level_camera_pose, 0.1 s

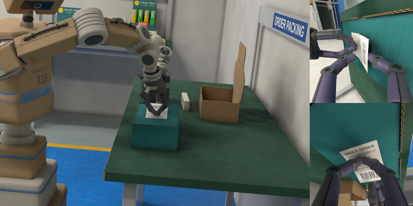R 44 465 1620, 18 92 35, -89 0 46, 0, tips 0 -4 145, 0 7 146. L 47 445 1695, -4 58 -81, 2 81 58, 21, tips 0 19 146, 0 -18 146. Base. Camera 1347, 2 26 97, 100 -8 0
R511616655518592535411500546000t500500500i500500500 L512611674496558419502581558021t500500500i500500500 B500500500

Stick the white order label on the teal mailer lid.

R511619655517592534411500546000t500510496i500483493 L512611674496559419502581558021
